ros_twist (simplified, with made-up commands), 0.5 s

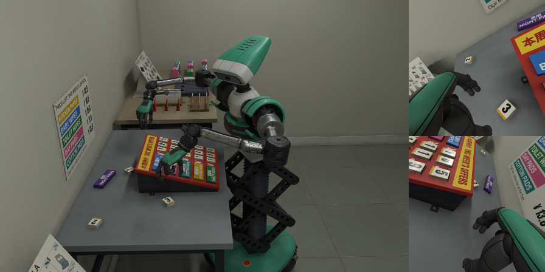R 459 -378 127, 1 0 -100, 64 77 0, 56, tips 15 11 125, 24 82 125, 6 82 125, -10 40 66, -21 39 60. L 507 258 146, 1 -1 -100, -100 5 -1, 65, tips 15 -6 124, 24 -86 126, 7 -87 126, -10 -40 66, -22 -39 59. Base. Camera 866 1667 967, -31 -86 -41, -94 35 -2

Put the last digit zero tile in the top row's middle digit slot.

right_twist: {linear: {x: 0.000, y: 0.000, z: 0.000}, angular: {x: 0.00, y: 0.00, z: 0.00}}
right_gripper: {position: 0.056}
right_thumb: {thumb_x: 0.000, thumb_y: 0.000, thumb_z: 0.000}
right_index: {index_x: 0.000, index_y: 0.000, index_z: 0.000}
right_middle: {middle_x: 0.000, middle_y: 0.000, middle_z: 0.000}
right_ring: {ring_x: 0.000, ring_y: 0.000, ring_z: 0.000}
right_little: {little_x: 0.000, little_y: 0.000, little_z: 0.000}
left_twist: {linear: {x: 0.014, y: 0.070, z: -0.047}, angular: {x: 0.02, y: 0.04, z: 0.06}}
left_gripper: {position: 0.065}
left_thumb: {thumb_x: 0.000, thumb_y: 0.000, thumb_z: 0.000}
left_index: {index_x: 0.000, index_y: 0.000, index_z: 0.000}
left_middle: {middle_x: 0.000, middle_y: 0.000, middle_z: 0.000}
left_ring: {ring_x: 0.000, ring_y: 0.000, ring_z: 0.000}
left_little: {little_x: 0.000, little_y: 0.000, little_z: 0.000}
cmd_vel: {linear: {x: 0.000, y: 0.000}, angular: {z: 0.000}}
